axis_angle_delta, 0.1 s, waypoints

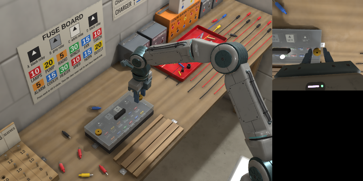R 641 -149 73, 0 0 -100, -3 -100 0, 38. Base. Camera 124 705 1150, 37 -59 -72, -84 -54 1

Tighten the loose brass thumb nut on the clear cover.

position: 0.0 0.3 0.1; rotation: 0.32 -0.04 0.95 0.5
base: 0.0 0.0 0.0
